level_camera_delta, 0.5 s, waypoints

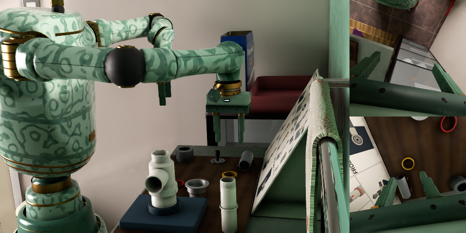R 120 391 1201, -1 100 0, -95 -1 30, 50. L -54 360 1588, 0 100 0, 14 0 99, 110. Base. Camera 514, -2 26 97, 100 6 0

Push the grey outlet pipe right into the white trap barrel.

R553546566500495499500 L500500500500500500500 B500500500
